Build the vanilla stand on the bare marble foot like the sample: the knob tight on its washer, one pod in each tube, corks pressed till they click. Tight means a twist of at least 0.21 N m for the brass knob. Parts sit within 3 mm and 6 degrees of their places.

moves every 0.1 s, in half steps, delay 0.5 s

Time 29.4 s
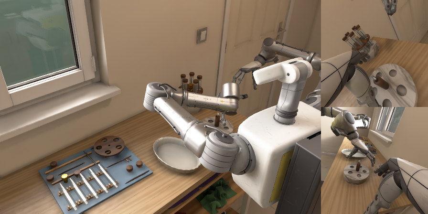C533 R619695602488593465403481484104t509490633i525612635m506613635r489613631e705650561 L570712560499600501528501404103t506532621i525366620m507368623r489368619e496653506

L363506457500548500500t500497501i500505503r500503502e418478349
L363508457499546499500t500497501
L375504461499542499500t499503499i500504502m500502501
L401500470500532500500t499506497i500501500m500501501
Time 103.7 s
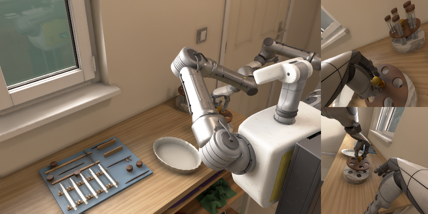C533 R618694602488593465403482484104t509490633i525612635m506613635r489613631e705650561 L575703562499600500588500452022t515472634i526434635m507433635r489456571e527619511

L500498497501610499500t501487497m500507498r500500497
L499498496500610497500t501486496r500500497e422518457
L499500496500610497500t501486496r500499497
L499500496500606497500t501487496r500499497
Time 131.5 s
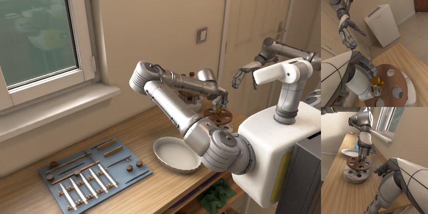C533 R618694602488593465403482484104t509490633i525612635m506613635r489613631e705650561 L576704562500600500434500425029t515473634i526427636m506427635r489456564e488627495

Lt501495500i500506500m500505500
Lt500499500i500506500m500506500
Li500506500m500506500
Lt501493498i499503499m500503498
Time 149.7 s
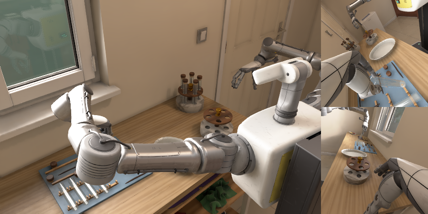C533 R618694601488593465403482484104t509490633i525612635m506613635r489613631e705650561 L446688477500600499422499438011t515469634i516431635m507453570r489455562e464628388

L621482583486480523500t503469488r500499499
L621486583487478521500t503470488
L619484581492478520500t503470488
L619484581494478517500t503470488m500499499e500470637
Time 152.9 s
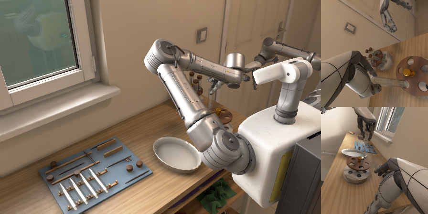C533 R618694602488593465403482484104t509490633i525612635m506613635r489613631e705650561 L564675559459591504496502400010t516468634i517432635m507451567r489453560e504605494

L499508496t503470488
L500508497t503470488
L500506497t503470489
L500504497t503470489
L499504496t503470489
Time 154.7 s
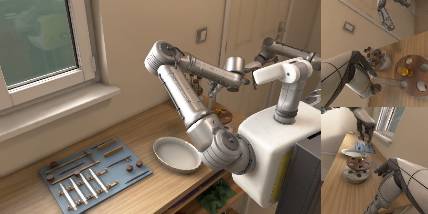C533 R619694602488593465403482484104t509490633i525612635m506613635r489613631e705650561 L564680558459591504496503400010t516468634i517432635m507451567r489453560e504608496

L501538496t504470488
L500524497t504470488
L499512499t504470488
L499504499t504470489
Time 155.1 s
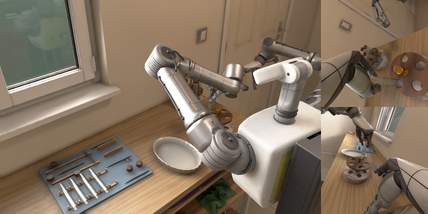C533 R618695602488593465403482484104t509490633i525612635m506613635r489613631e705650561 L564689558458591504496503400010t516468634i517432635m507451567r489453560e504613500

Lt504470489
Lt504470489
Lt504470489
L499498496t504470488
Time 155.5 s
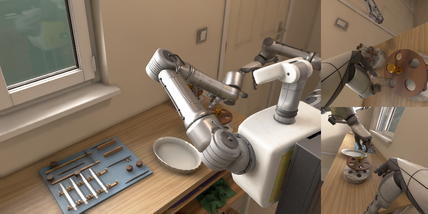C533 R618695602488593465403482484104t509490633i525612635m506613635r489613631e705650561 L564695559458591505496503400010t516468634i517432635m507451567r489453560e505617502

L499502496t504470488
L500506497t504470488
L500506497t504470489
Lt504470489
Lt504470489
Lt504470489
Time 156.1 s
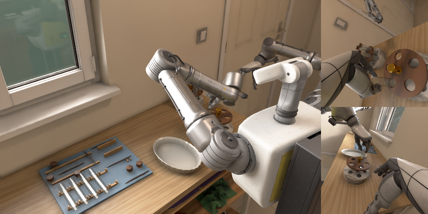C533 R619694602488593465403482484104t509490633i525612635m506613635r489613631e705650561 L564696558458591505496503400010t516468634i517432635m507451567r489453560e505618502

L500500497t504470489
Lt504470488
Lt504470488
L500500497t504470489
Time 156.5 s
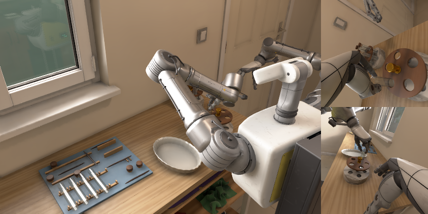C533 R618694602488593465403482484104t509490633i525612635m506613635r489613631e705650561 L564697559458591505496503400010t516468634i517432635m507451567r489453560e505618502

L500502497t504470489
Lt504470489
Lt504470489
Lt504470489
Lt503477492i504523491
Lt501492498i501508498
Lt500501500i499500500
Li499500500
Li500499500
Lt500500499
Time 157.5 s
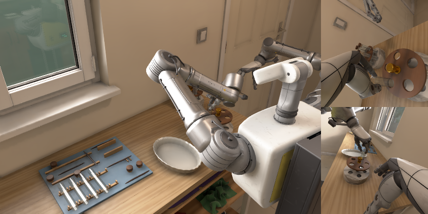C533 R618694602488593465403482484104t509490633i525612635m506613635r489613631e705650561 L564697559458591505496503400010t516468634i518432635m507451567r489453560e505619503

Lt500502500i500498500
Lt499507500i500494500m500501504r500501503
Li499493499m500502507r500503506
Lt499503500i499496500m500502508r500503508
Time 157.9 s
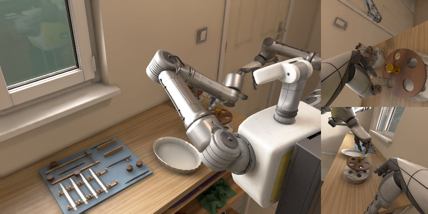C533 R618695602488593465403482484104t509490633i525612635m506613635r489613631e705650561 L564697559458591505496503400013t515470634i517430636m507451567r489453560e505619503

Lm500501508r500502507
Lr500501505
Lr500500503
Lm499500502
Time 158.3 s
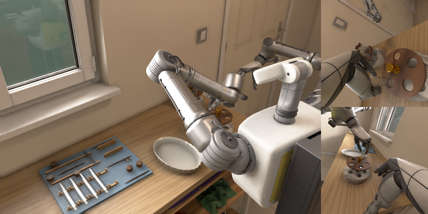C533 R618694602488593465403482484104t509490633i525612635m506613635r489613631e705650561 L564697559458591505496503400021t514476634i517424635m507453573r489455564e505619503

hold
hold
hold
hold
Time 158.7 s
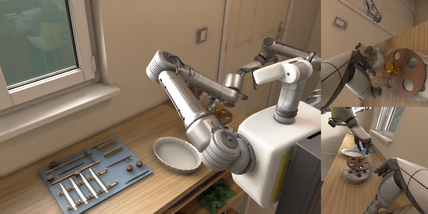C533 R618694602488593465403482484104t509490633i525612635m506613635r489613631e705650561 L564697559458591505496503400021t514475634i516423636m506454580r489456571e505619503

L499496496
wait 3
L497478497t500499500i500502499
L491458494500496497500t500494499i501508498m500499499
L460438480499486493500t500499500i500501500m500499500e469462461
L423436467498474487500t500496500i500503500e443460438
L389458453500462483500t500489498i501510498m500500498r500500498
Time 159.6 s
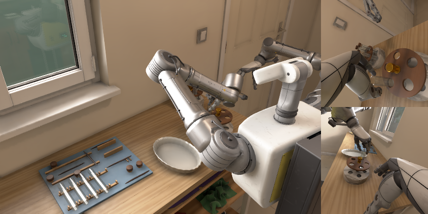C533 R618694602488593465403482484104t509490633i525612635m506613635r489613631e705650561 L564697558458591505496503400021t514475634i516423636m506454580r489456571e505618503

L369494444497454480500t500501500i500499500m500500501r500500501
L361516442496452479500r500500501
L360522443496452479500e409522407
L362522440497450480500e416522400
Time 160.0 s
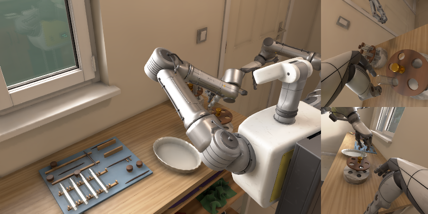C533 R619695602488593465403481484104t509490633i525612635m506613635r489613631e705650561 L557687555462593500505503400017t515473634i517426635m506453580r489456571e498612495

L362522437497450480500e423526393
L362524435497450480500e431528387
L360524435498450482500e443526384
L364524433498450482500e453526386
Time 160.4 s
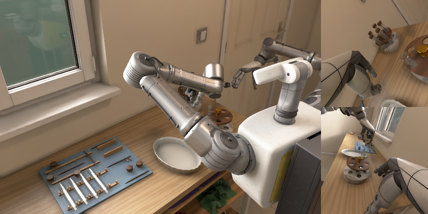C533 R618694602488593465403482484104t509490633i525612635m506613635r489613631e705650561 L534687545476597490533499405016t515472634i517427635m507453580r489457571e478614476

L365524429500450483500e462528387
L369522427500450483500e474522390
L371522423500450486500e482520395
L374522420500450486500e491518404
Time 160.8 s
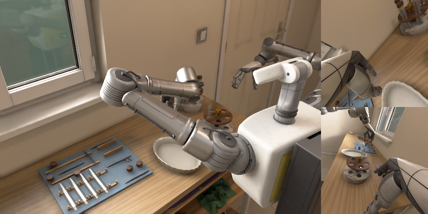C533 R619694602488593465403482484104t509490633i525612635m506613635r489613631e705650561 L507692533496599484562490422018t515473634i517425635m507453580r489456571e464619453

L374524417501450487500e497518410
L376524415501450490500e502516418
L378524413501450490500
L381524410500450492500
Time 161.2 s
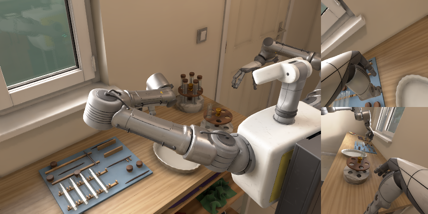C533 R618694602488593465403482484104t509490633i525612635m506613635r489613631e705650561 L477698517517598487586479453018t515473634i517425635m507453580r489456571e458624429

L385524409501450493500
L386522407501448493500
L388522406501448493500
L388524406500448494500
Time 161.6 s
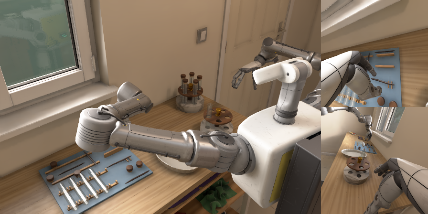C533 R618694601488593465403482484104t509490633i525612635m506613635r489613631e705650561 L455702502528596495594472481018t515473634i517425635m507453580r489456571e458627410

L389524407501450496500e503504486
L395524413501452496500
L406526421500458497500
L429536438500466497500
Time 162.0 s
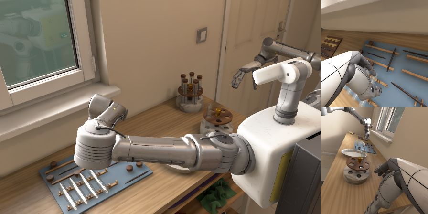C533 R618694601488593465403482484104t509490633i525612635m506613635r489613631e705650561 L431707484535594507592465515018t515473634i517425635m507453580r489456571e460630398

L453540459499478499500
L477536480499488501500
L494526494
L503512500
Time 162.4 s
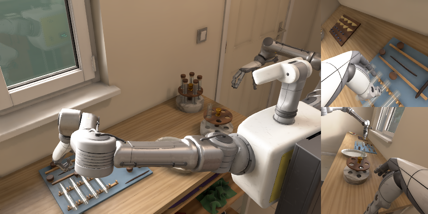C533 R618694601488593465403482484104t509490633i525612635m506613635r489613631e705650561 L408713466534592521580460545018t515473634i517425635m507453580r489456571e460631395

L504502501500502500500
hold
hold
hold
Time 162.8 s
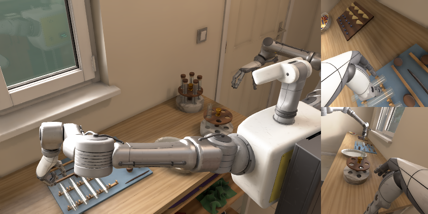C533 R618694601488593465403482484104t509490633i525612635m506613635r489613631e705650561 L399721459532591525572459556018t515473634i517425635m507453580r489456571e459634397

hold
L503496500
L504496501
hold
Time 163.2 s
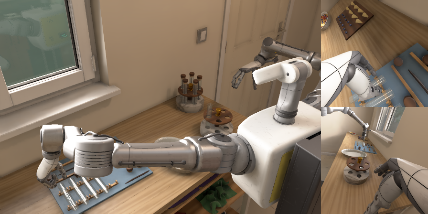C533 R618694601488593465403482484104t509490633i525612635m506613635r489613631e705650561 L399722459533591525572459556018t515473634i517425635m507453580r489456571e459634397

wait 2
L501504499
L501510499
L501520499
L501528499
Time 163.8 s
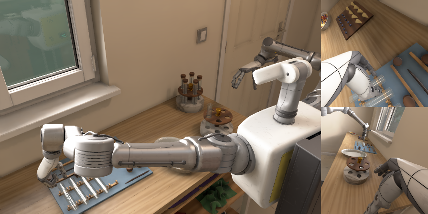C533 R618694601488593465403482484104t509490633i525612635m506613635r489613631e705650561 L400721460532591525572459556018t515473634i517425635m507453580r489456571e459634397

L501534499
L501532499
L501524499
L501514499
L501506499
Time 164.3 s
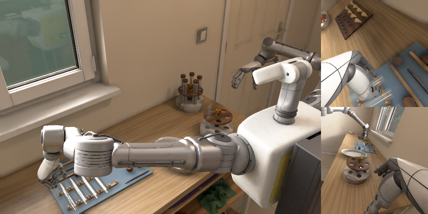C533 R618694601488593465403482484104t509490633i525612635m506613635r489613631e705650561 L400726460533591525572459556018t515473634i517425635m507453580r489456571e458635399

hold
hold
hold
Lt500497500i499502500
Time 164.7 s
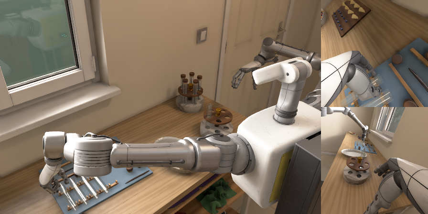C533 R618694601488593465403482484104t509490633i525612635m506613635r489613631e705650561 L399731460533591525572459556018t515473634i517425635m507453580r489456571e457637400

Lt501496500i500503500
Li500504500
Lt501497500i500504500
Lt501497500i500504500
Lt500501500i499500500
Lt500497499i500504499m500500499r500500499
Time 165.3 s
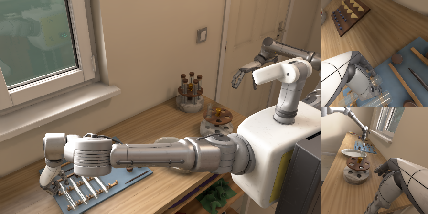C533 R618694601488593465403482484104t509490633i525612635m506613635r489613631e705650561 L399732460532591525572459556015t515471634i516427635m507453580r489456571e457637400

Lt500494499i501506498m500500496r500500497
Lt500494499
Lt500494499i501506499m500500497r500500497
Lt500494499m500500497r500500497
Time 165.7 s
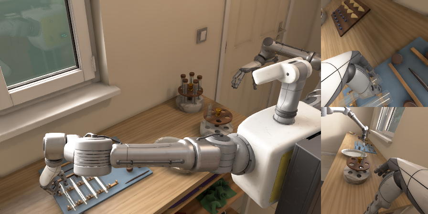C533 R618694601488593465403482484104t509490633i525612635m506613635r489613631e705650561 L399732460532591525572459556012t515470634i516429636m507453580r489456571e457637400

Lt500494499m500500497r500500497
Lt500494499m500500497r500500497
L501494499t500494498i500506498m500500497r500499497
L500492497
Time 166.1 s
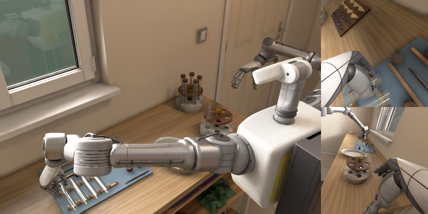C533 R618694601488593465403482484104t509490633i525612635m506613635r489613631e705650561 L399732460532591525572459556011t515469634i517430635m507453577r489456568e457637400

L500482494500498503500t500494498m500500497r500499498
L503470491497498506500
L507454490493500510500
L515444490489500514500
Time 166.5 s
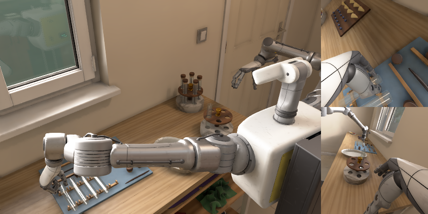C533 R618694601488593465403482484104t509490633i525612635m506613635r489613631e705650561 L399731460532591525572459556011t515469634i517430635m507453573r489456564e457637400

L521438487486500517500
L525434486483500520500t500494499i501506499m500499500r500499499
L530432481480500523500t500493499
L534432474479500524500t500493499
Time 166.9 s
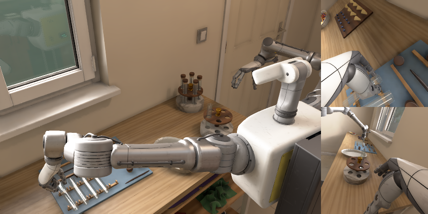C533 R618694601488593465403482484104t509490633i525612635m506613635r489613631e705650561 L400725458527594522574465557011t515469634i516430635m507453570r489455562e459635397

L535432470480500523500t500494499
L531428471485500518500t500494499
L521424479490500513500t500494499
L513422487494500506500t500494498i501507498
